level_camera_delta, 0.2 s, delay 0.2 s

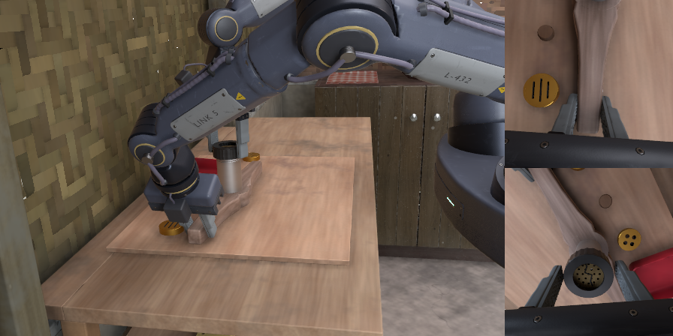R -60 269 946, 0 100 0, -75 0 66, 67. L -105 363 793, 15 86 48, 96 0 -29, 29. Base. Camera 390, -1 31 95, 100 5 0

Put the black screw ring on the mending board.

R500500499500602500500 L500500500500500500472 B500500500
